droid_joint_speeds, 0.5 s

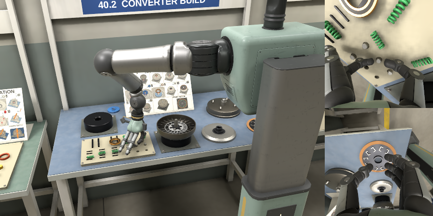R joints 100 70 -122 119 -64 -1 -44, 400 -329 122, -3 14 -99, -100 -1 3, 27, tips 0 -23 145, 23 22 146, 0 21 146, -23 22 146. L joints 83 67 -124 102 -59 -12 -101, 372 450 3, -10 11 -99, 70 -70 -15, 21, tips 0 20 128, 23 -99 132, 0 -18 130, -23 -102 129. Torso joints 846. Base. Camera -803 555 827, 87 -18 -47, -21 -98 -2

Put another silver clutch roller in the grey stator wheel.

[0.00, 0.00, 0.00, 0.00, 0.00, 0.00, 0.00, 0.79, 0.000, 0.000, 0.000, 0.000, 0.000, 0.000, 0.000, 0.000, 0.000, 0.000, 0.000, 0.000, -0.02, 0.00, 0.01, -0.01, 0.00, 0.00, 0.00, 0.91, 0.000, -0.010, -0.001, 0.000, 0.000, 0.000, 0.000, 0.010, 0.000, 0.000, 0.000, 0.000, 0.002, 0.000, 0.000, 0.000]
